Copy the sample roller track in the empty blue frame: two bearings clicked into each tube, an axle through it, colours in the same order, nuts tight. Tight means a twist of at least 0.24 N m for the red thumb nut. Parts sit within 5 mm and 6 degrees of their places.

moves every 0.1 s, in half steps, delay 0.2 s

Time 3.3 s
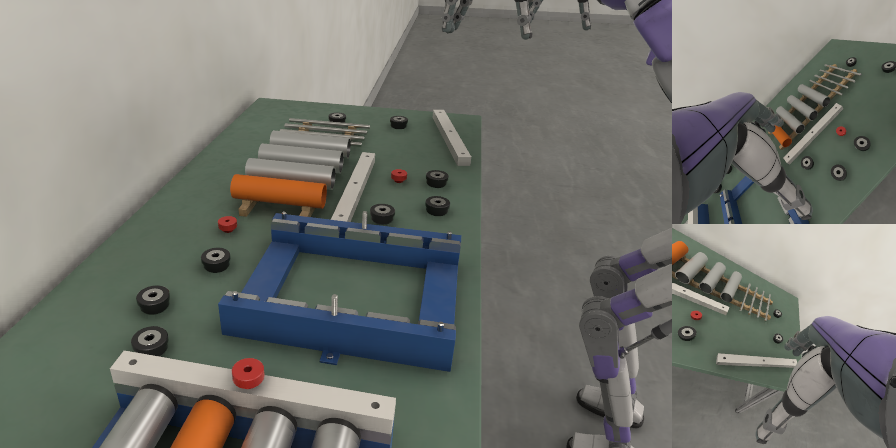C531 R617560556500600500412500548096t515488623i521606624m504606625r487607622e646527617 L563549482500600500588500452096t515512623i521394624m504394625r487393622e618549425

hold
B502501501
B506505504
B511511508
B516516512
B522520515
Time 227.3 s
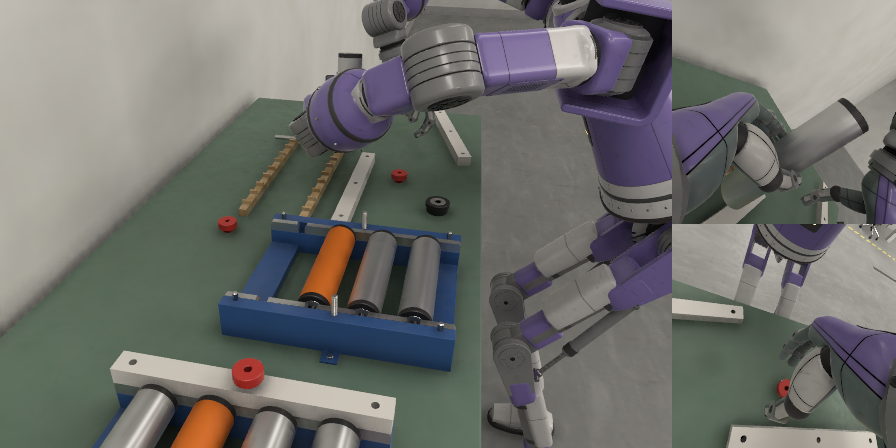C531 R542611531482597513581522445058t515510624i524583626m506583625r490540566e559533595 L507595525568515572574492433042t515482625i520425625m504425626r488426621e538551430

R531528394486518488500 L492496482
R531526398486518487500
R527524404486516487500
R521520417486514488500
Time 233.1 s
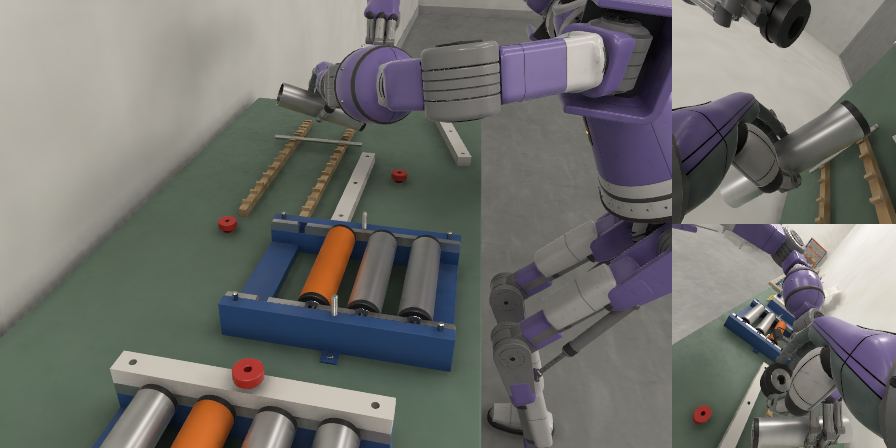C531 R523571534494597478478478405040t515519624i524574625m506575625r489543556e582525618 L495598532456575550488551415042t515482624i521426626m505425625r488425621e542554423

R431474547497536488500 L493512525485504556500
R427484544499534487500 L491512525485504556500t502476495m499508498
R421494540501532487500 L490512524484506555500
R419510534505530485500 L491514525482508555500
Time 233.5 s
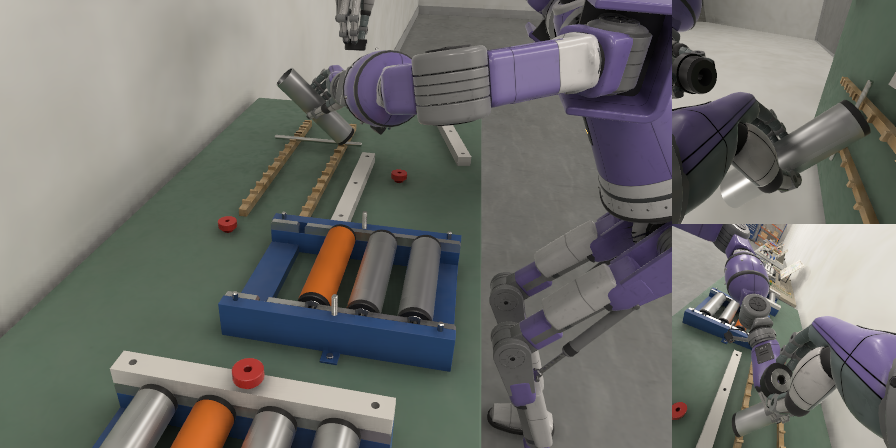C531 R510565544496597477455478413040t515519624i524574625m506575625r489543556e582523617 L493600536432558545469533411042t515482624i521426626m505425625r488425621e540556427

R421522524508526484500 L489516524481506553500
R429534517509522485500 L490524522483506548500e485516532
R437540511509518490500 L491532519487506540500e488524529
R450542506508514492500 L495540513491504525500e494532518
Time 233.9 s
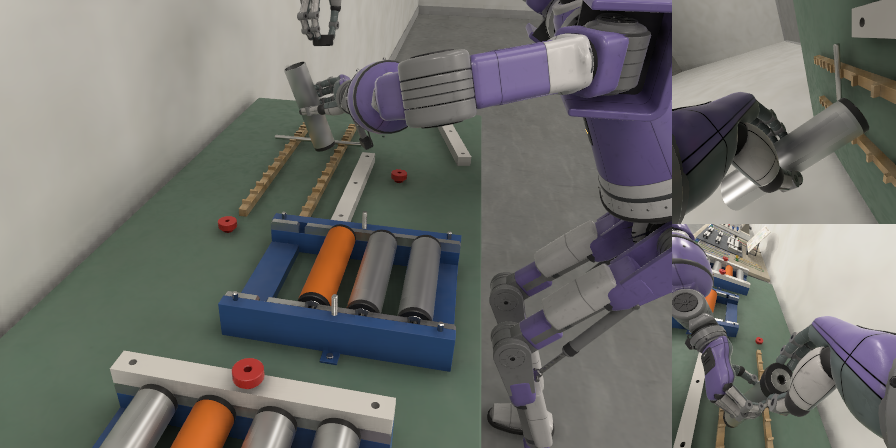C531 R493567551503598479435486425040t515519624i524574625m506575625r489543556e573522609 L489602542415530543456505410042t516482625i521426626m503426625r488426621e536559433

R464544502508508492500 L498544505496502510500t499476494e500540511
R480542498505504496500 L500534500e503534503
R492536497502502499500 L499518498e502518504
R497522499502502499500 L502508499e501506502
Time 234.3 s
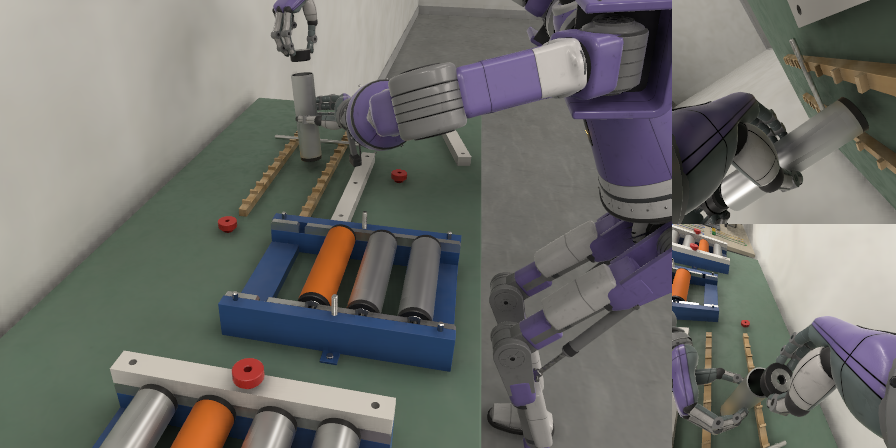C531 R482576554509598484427496432040t515519624i524574625m506575625r489543556e564527600 L488610545412515544454489412041t517482625i521425626m503426625r488426621e535566437

Le499500503
L500500500
L500500500500500500500
hold
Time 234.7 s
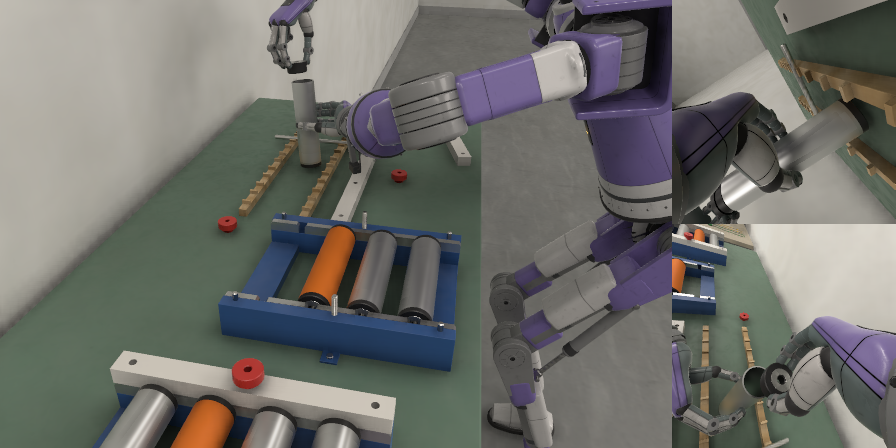C531 R481581553510598485426498433040t515519624i524574625m506575625r489543556e563529599 L488613545412515544454489412041t516482624i521425626m503426625r488426621e535568437

Lt498477494m501507497
R504502494501500502500
R510506487503500501500
R515510483504500500500
R514510481505500502500
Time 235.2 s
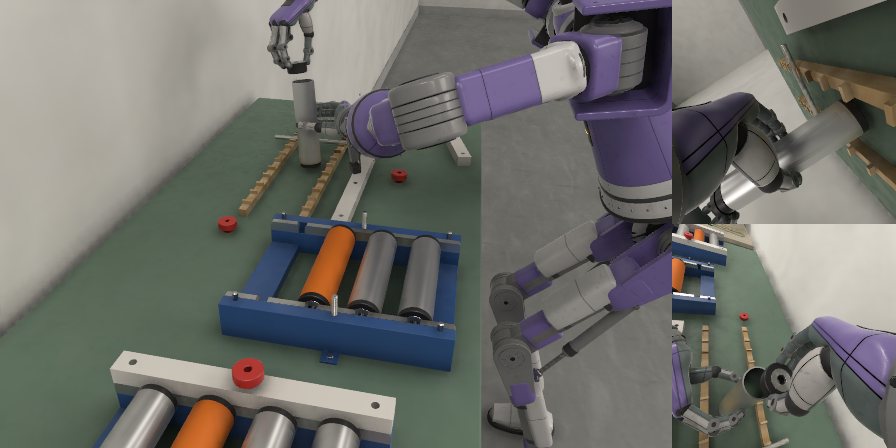C531 R481581553509598485426497433040t515519624i524574625m506575625r489543556e563528599 L488613545412515544454489412042t515482624i521426625m504426625r488426621e535568438

R509510485
R505508491
R501508497
R500508500
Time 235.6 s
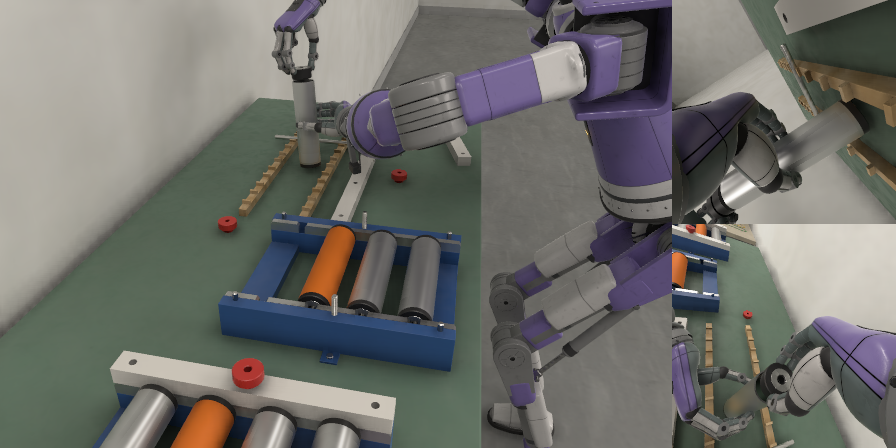C531 R484583549508599488426498433040t515519624i524574625m506575625r489543556e564526599 L488613545412515544454489412042t515482624i521426625m504426625r488426621e535568438

R502508499
R502508499
R502510499
R501510497
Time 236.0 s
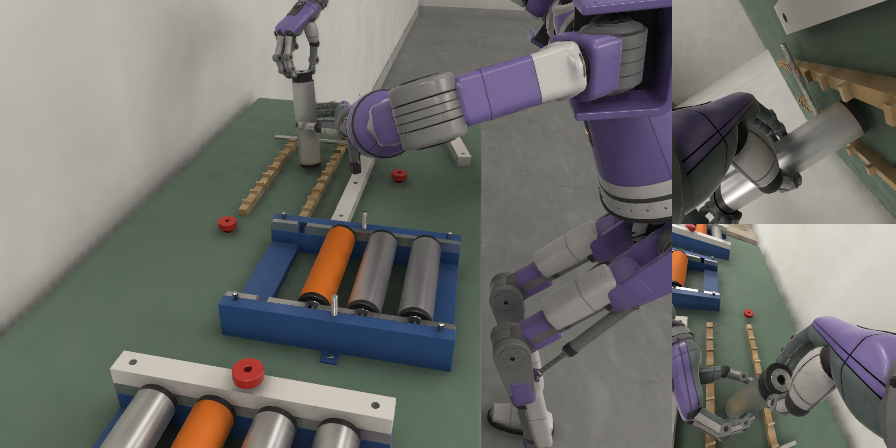C531 R484585549508599488426499433040t515519624i524574625m506575625r489543556e564527599 L488613545412515544454489412042t515482624i521426625m504426625r488426621e535568437

R501508497t503521496m500489497
R501508497
R500506500
R500504500
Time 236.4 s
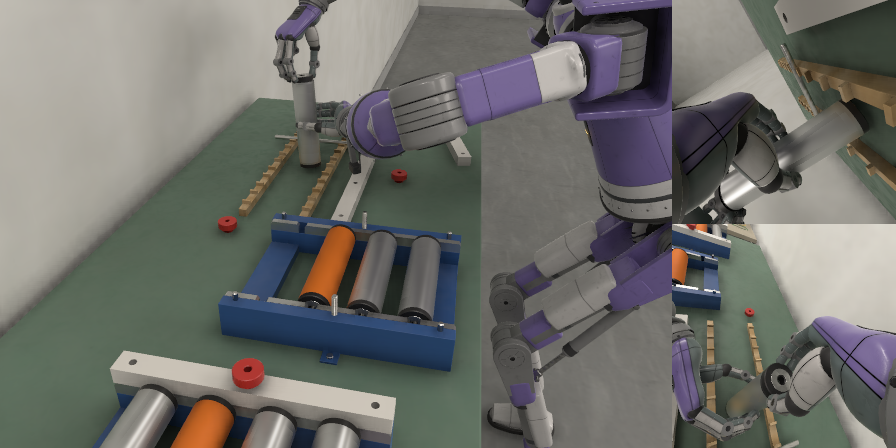C531 R484587549508599488426499433040t515519624i524574625m506574625r489543556e564527599 L488613545412515544454489412042t515482624i521426625m504426625r488426621e535568437

hold
hold
R502510499t502533490i498484496m499485495r500500501
R502518499t503543483i497479494m499479492
R502524499t504544483
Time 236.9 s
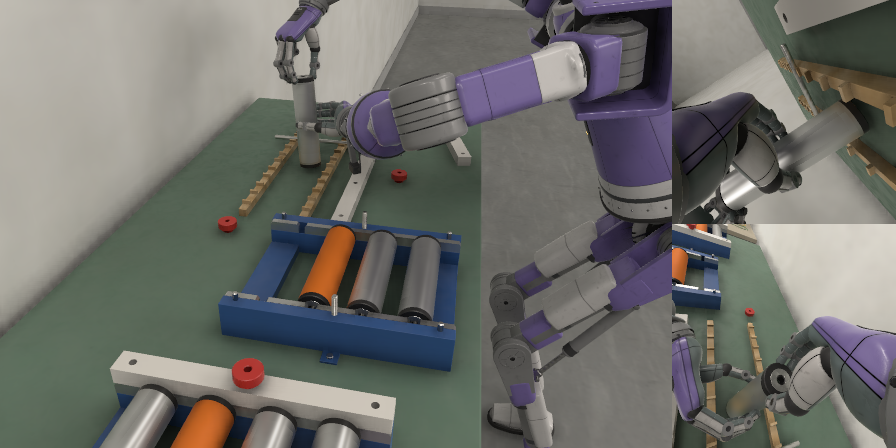C531 R484587548508599488426498433040t516519624i524573625m506574625r489543556e564528599 L488613545412515544454489412042t515482624i521426625m504426625r488426621e535568437

R504528498i497478494m500479493
R504530498r500500499
R502532499
R502532499
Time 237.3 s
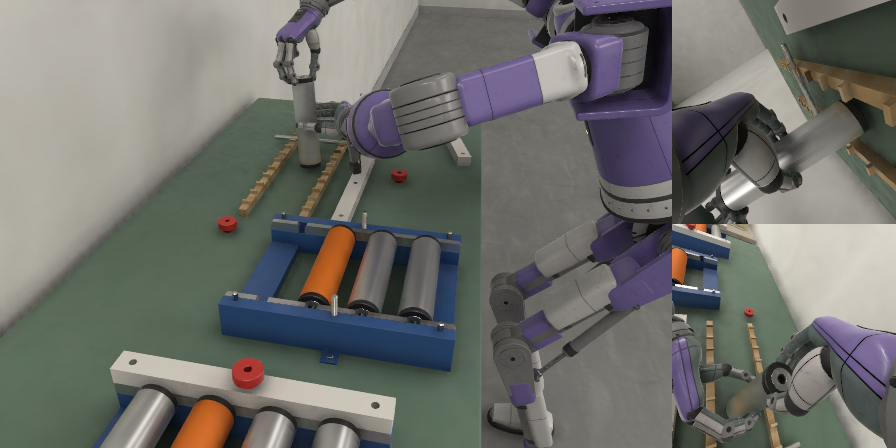C531 R484588548507599488425497434039t516520624i524573625m505573624r489543557e564528600 L488613545412515544454489412042t516483624i521426625m504426625r488426621e535569437

hold
R503522501
R502512504
R500504504
R499496503
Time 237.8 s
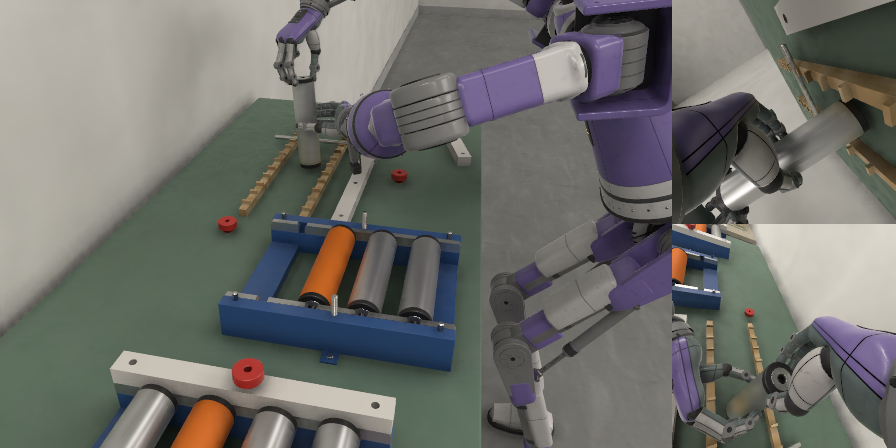C531 R484588548508599488425497434039t516519624i524573625m506573624r489543556e564528600 L488613545412515544454489412042t516483624i521426625m504426624r488426621e535569437

R498492501 Lt497476495m500506499
R498488501
hold
hold
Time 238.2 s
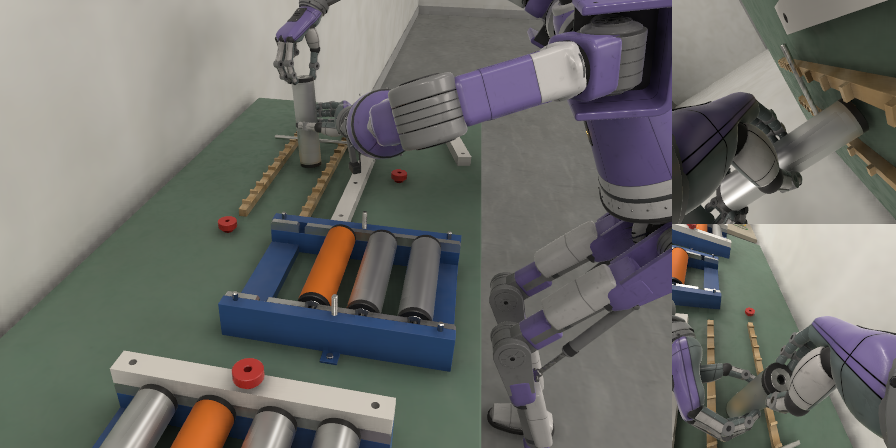C531 R484587549508599488425498433039t516519625i524573625m506573625r489543556e564528599 L488613545412515544454489412042t515482624i521426625m504426625r488426621e535568438

hold
R502500499
R502504499t502534489i498483496m500484495
R500504500t500512498i499494499m500494499
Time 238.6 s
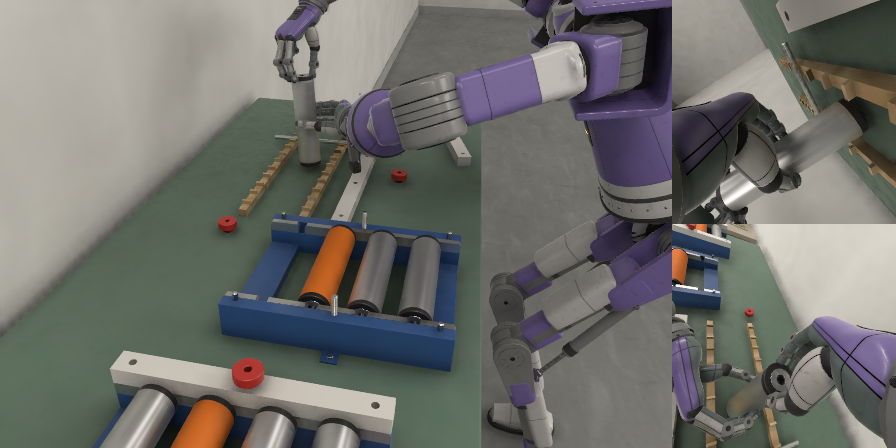C531 R484587549508599488425498433039t516519625i524573625m506573625r489543556e564528599 L488612545412515544454490412042t514482624i521426625m504426625r488426621e535568437

R500502500t500499500i500501500m500501500
Rt500499500i500501500m500501500
Rt500499500i500502500m500502500
Rt500499500i500502500m500502500
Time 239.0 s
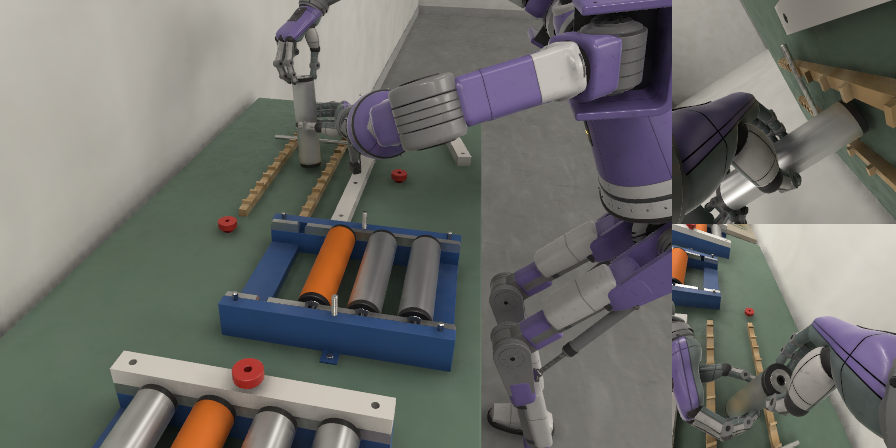C531 R484587549508599488425498433043t516516625i525574625m506574625r489543556e564528600 L488613545412515544454490412042t514482624i521426625m504426625r488426621e535569437

Rt500495499i500506500m500506500r500499502
Rt500493499i499507500m500507500r500499505 Lt500476495
Rt499496499i499504500m500505500r501497506
Rt499500500m501501500r501498507
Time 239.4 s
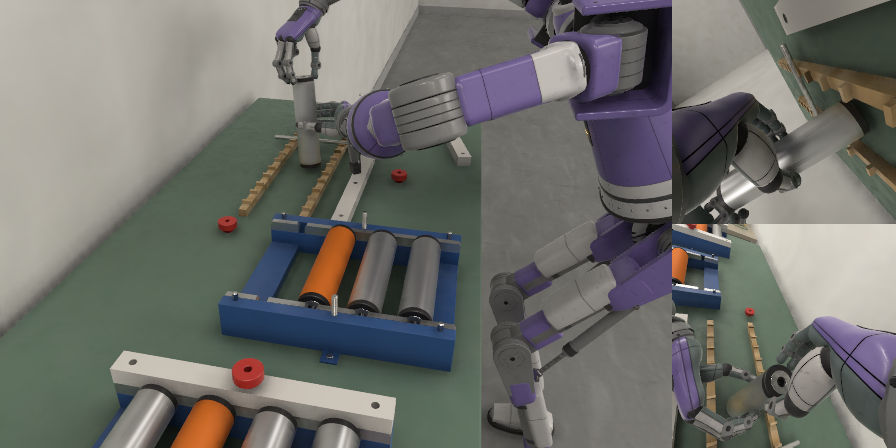C531 R484587549508599488426498433051t516513624i525578625m506579625r489542557e564528599 L488613545412515544454489412042t514482624i521426625m504425625r488425621e535568437

R500498500t499505500i500497500m501497500r500499506
R494484502503498501500t500511500i500491500m500491500r500500504
R484472509508498503500t500513500i500488500m500488500 L500494500
R467482518519494509500t500511500i500488500m500488500 L499478498
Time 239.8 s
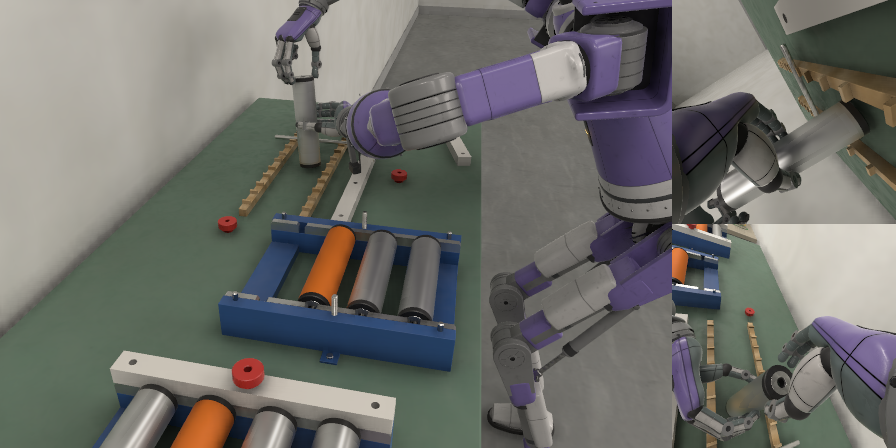C531 R484587549508599489426499433052t515513624i524579625m507580625r490540565e564528599 L488613545412515544454489412042t514482624i521426625m504425625r488425621e535568438

R451506527530486514500t500509500i500495500m500495500 L500458494
R454542535533476512500t500502500i500496500m500496500 L501438478
R471570540530468509500t500502500 L502432458502500499500
R502584540518462506500 L500448439
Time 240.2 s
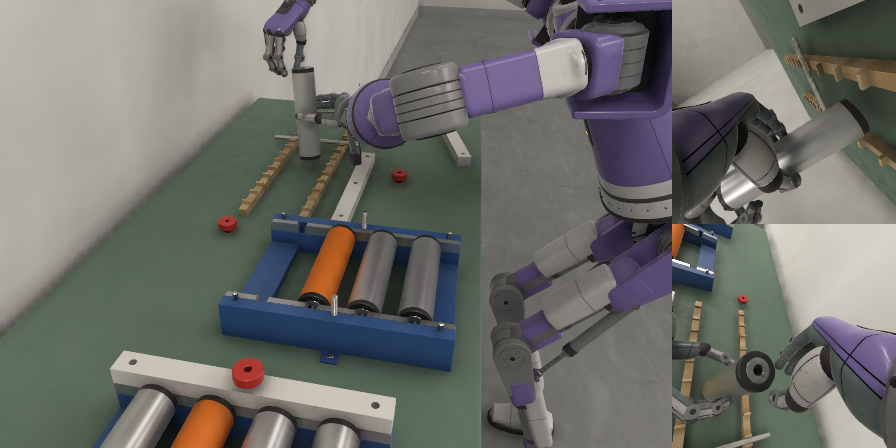C531 R475585554501600505431505428026t515526624i524567625m506568625r490540566e560528593 L488606544412515544454489412042t514482624i521426625m504425625r488425621e535565437

R531588537504460500500t501510498i499495499m500495498r500500498 L503476429502500499500e539498434
R551584533494460496500t500501500i500499500m500499500r500501500 L501500436502500499500e539518442
R558574525488464492500t500506499i500497499m500497499r500500499 L500512454502500499500
R557564522484470492500t499497501i500502500m500502501r500500501 L501510476
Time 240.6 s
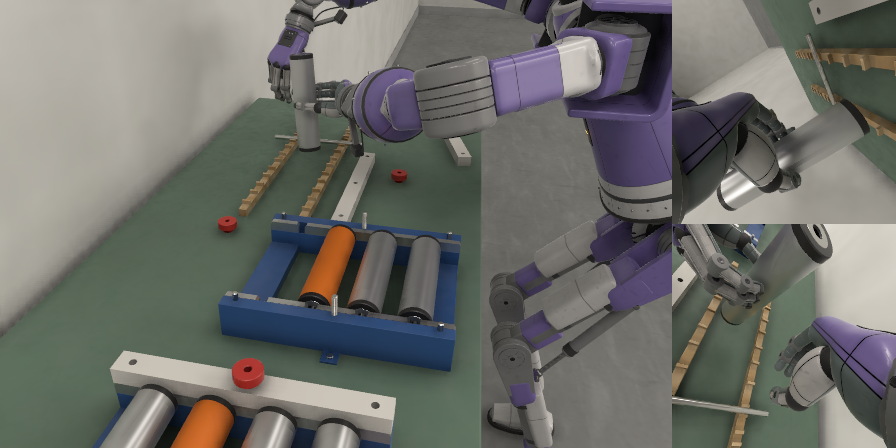C531 R479606564496599513458510410016t516532623i523563625m506563624r490540565e558541598 L488598529412515544454491412042t514482624i521426625m504425625r488425621e543560421

R551554518484476494500
R545544514487480495500i500503501 Lt501476495r499503499
R532530508490486496500
R517516504t500499500
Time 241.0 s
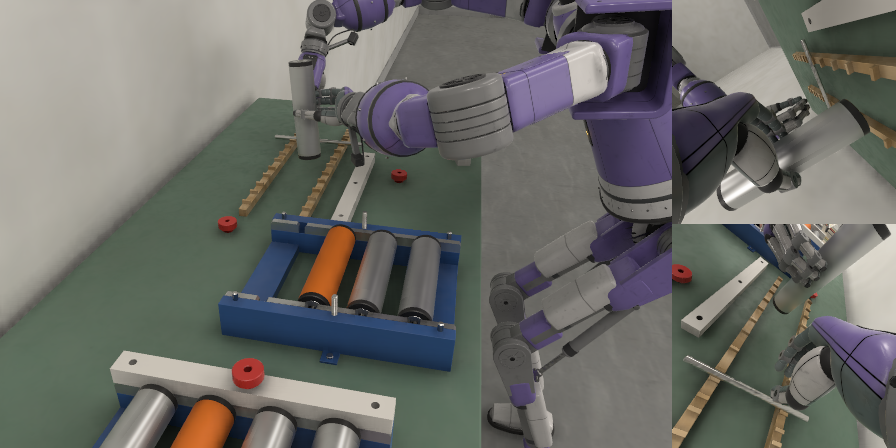C531 R491618567498600502476502403021t515529624i523565625m506565625r490540566e562551607 L488599526412515545454491412042t514482624i521426625m504425625r488425621e546563419

hold
hold
hold
R500510500
R500520500
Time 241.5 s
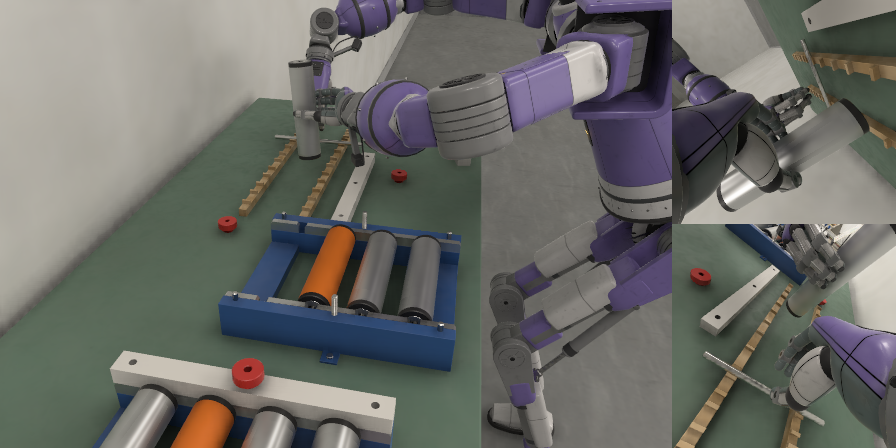C531 R493620567500600500479500402022t515529624i523566626m506565625r490540566e563552608 L488599526412515544454491412042t515482625i521426625m504425625r487426621e546563419

R500528500
R500530500
R500532500e495514493
R500528500t500502500i500496500m500497500e495512493
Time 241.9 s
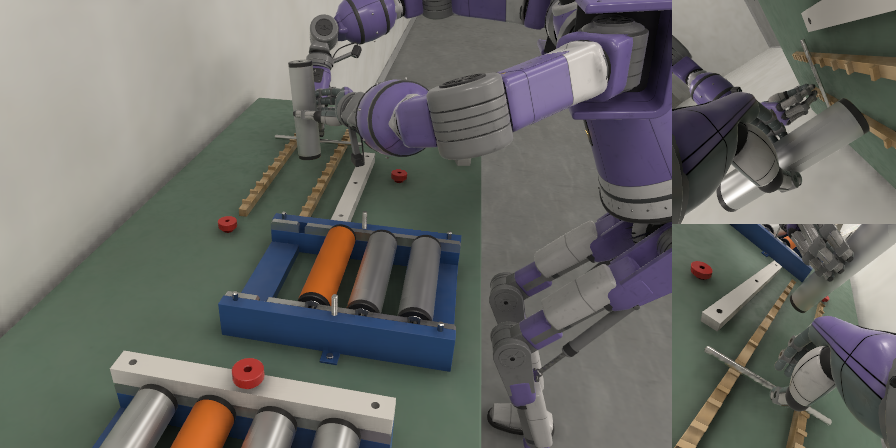C531 R493625568500600500479500402022t515529624i523566626m506565625r490540566e563555607 L488599526412515544454491412042t515482625i521426625m504425625r487426621e546563419

R500522500i500498500m500499500e496512495
R502518499t501508499i500496499m500496499r500500498e499510498
Rt500500501i500499500m500499500r500500501e497500497
R500502500t500504499i500496499m500497499r500500499
